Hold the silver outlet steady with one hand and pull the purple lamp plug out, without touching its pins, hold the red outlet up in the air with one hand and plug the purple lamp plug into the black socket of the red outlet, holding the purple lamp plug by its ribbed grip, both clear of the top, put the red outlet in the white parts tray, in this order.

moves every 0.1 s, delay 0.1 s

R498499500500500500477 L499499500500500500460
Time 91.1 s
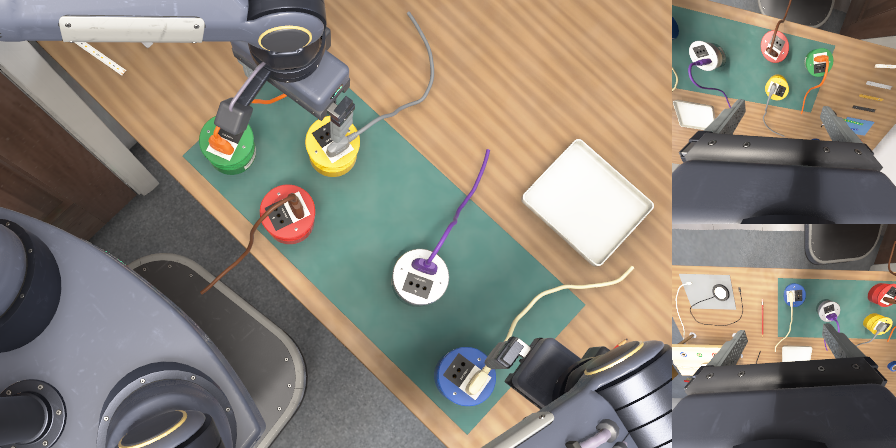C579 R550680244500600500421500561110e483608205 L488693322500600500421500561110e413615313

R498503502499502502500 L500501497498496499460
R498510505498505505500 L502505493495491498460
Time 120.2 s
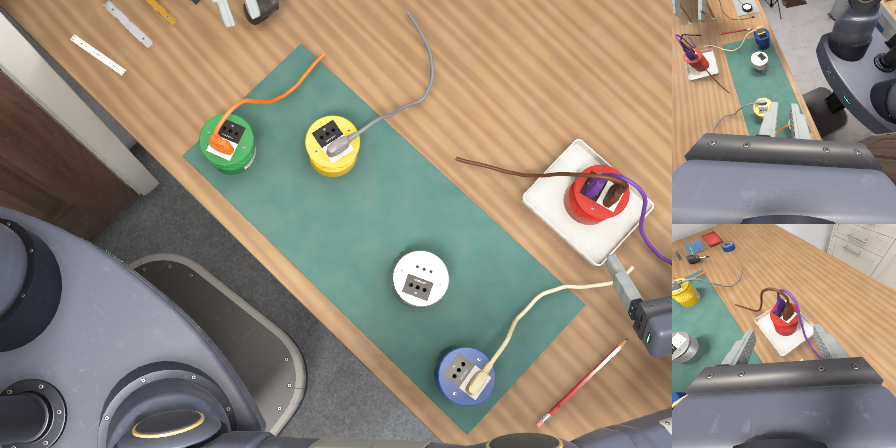C579 R594722286482556581598500521083e537652224 L475680340526569433407500463017e396622336

hold
hold
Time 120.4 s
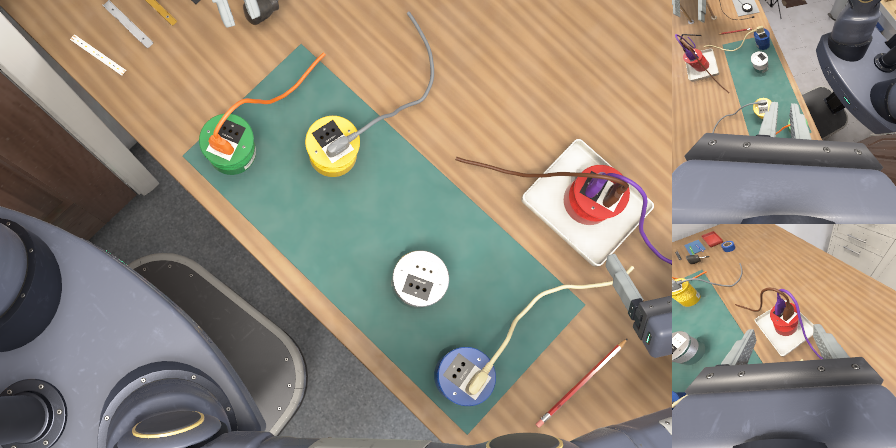C579 R594722286482556581598500521083e537652224 L475680340526569433407500463017e396622336

done
